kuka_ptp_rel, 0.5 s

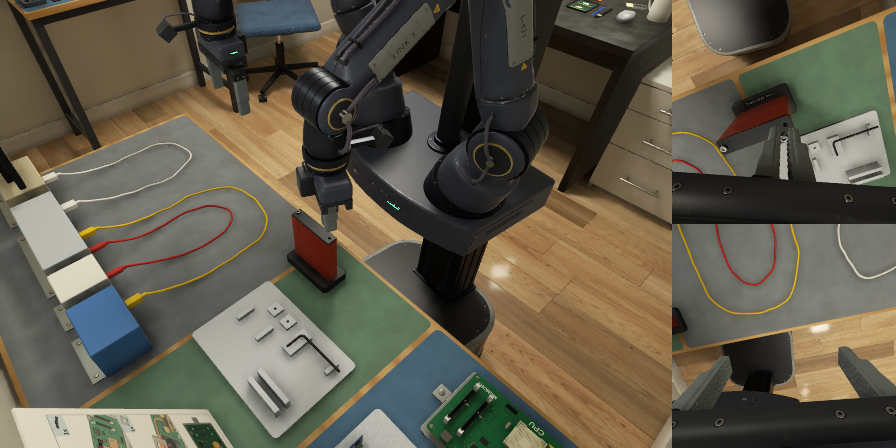R joints -3 9 10 103 -22 74 21, 394 -208 237, 0 0 -100, 0 -100 0, 110. L joints -70 34 -67 110 13 58 160, 391 132 165, -1 0 -100, 33 95 0, 7. Torso joints 501. Base. Camera 671 565 699, -39 -57 -72, -82 57 -1

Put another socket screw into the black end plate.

R: PTP_REL {A1 0.02, A2 0.00, A3 -0.01, A4 0.05, A5 -0.01, A6 -0.06, A7 -0.01}
L: PTP_REL {A1 1.63, A2 3.71, A3 -0.37, A4 1.93, A5 4.69, A6 -3.39, A7 -4.47}
L: GRIP(0.0)
